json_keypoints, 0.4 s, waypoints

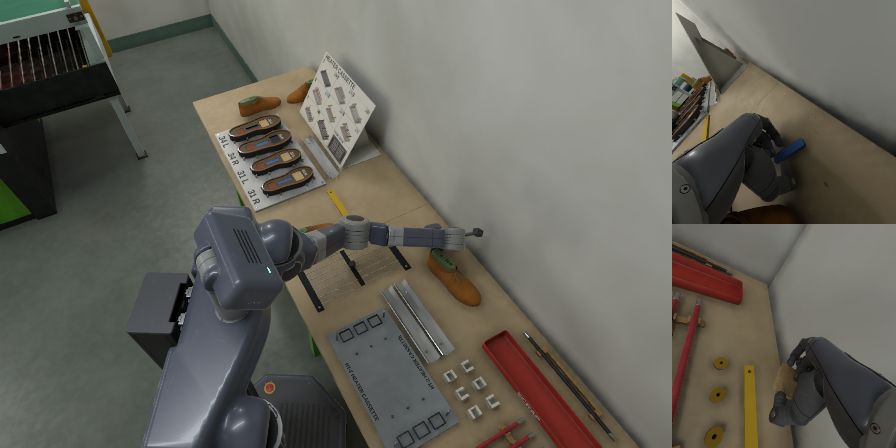R 651 -360 966, 3 0 -100, 100 -4 3, 26, tips 16 19 106, 16 76 107, 7 44 68, -10 41 60, -22 41 55. L 552 512 846, -1 3 -100, 28 -96 -3, 12, tips 17 -28 106, 17 -67 107, 6 -43 74, -10 -40 66, -21 -39 60. Base. Camera 275 -394 2129, -5 61 -79, 100 4 -2
{"right": {"points": [647.9, -359.5, 1085.8, 628.1, -358.5, 965.2, 674.3, -360.6, 966.5], "thumb": [15.8, 18.7, 106.5], "index": [16.1, 76.1, 107.3], "middle": [6.5, 44.0, 68.1], "ring": [-9.8, 41.1, 60.5], "little": [-21.6, 40.5, 55.3]}, "left": {"points": [552.6, 509.0, 965.6, 556.3, 496.6, 845.3, 547.4, 527.5, 846.1], "thumb": [16.9, -27.9, 106.2], "index": [17.3, -66.8, 107.4], "middle": [6.3, -43.2, 73.8], "ring": [-10.1, -40.1, 66.0], "little": [-21.4, -39.1, 59.7]}, "base": [0.0, 0.0, 0.000]}

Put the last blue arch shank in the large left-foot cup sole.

{"right": {"points": [648.0, -360.0, 1086.1, 629.4, -359.1, 965.5, 673.1, -361.1, 966.7], "thumb": [15.6, 20.1, 106.2], "index": [16.4, 74.2, 107.4], "middle": [6.5, 44.0, 68.0], "ring": [-9.9, 41.4, 61.0], "little": [-21.3, 40.6, 55.3]}, "left": {"points": [552.3, 508.6, 965.3, 555.2, 499.3, 845.0, 548.1, 523.8, 845.6], "thumb": [17.2, -33.0, 106.2], "index": [17.3, -62.8, 107.4], "middle": [6.2, -43.2, 73.9], "little": [-21.1, -39.1, 59.8]}, "base": [0.0, 0.0, -0.001]}
